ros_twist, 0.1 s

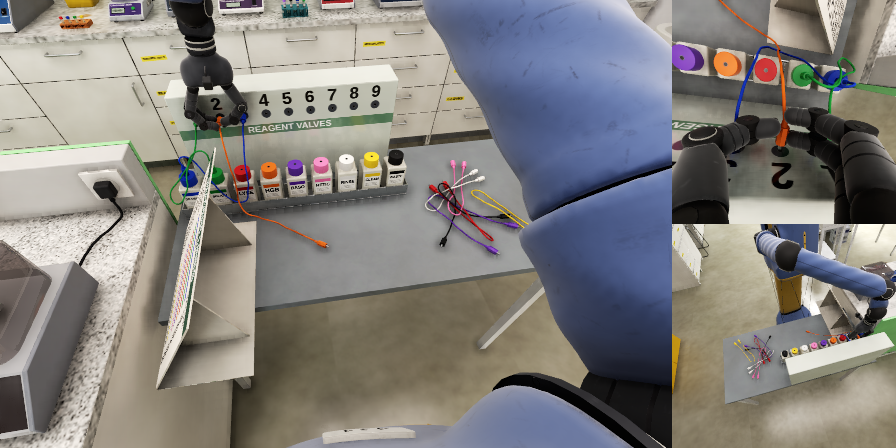R 906 87 1037, -4 7 -100, 2 100 7, 4, tips 0 -15 159, 15 9 161, -15 14 161. Base. Camera 133 -22 1507, 62 -16 -77, -25 -97 0

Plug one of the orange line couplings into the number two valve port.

twist: {linear: {x: 0.015, y: -0.003, z: -0.008}, angular: {x: 0.00, y: 0.00, z: 0.00}}
gripper: {position: 0.000}
thumb: {thumb_x: 0.000, thumb_y: 0.000, thumb_z: 0.000}
index: {index_x: 0.000, index_y: 0.000, index_z: 0.000}
middle: {middle_x: 0.000, middle_y: 0.000, middle_z: 0.000}
cmd_vel: {linear: {x: 0.000, y: 0.000}, angular: {z: 0.00}}
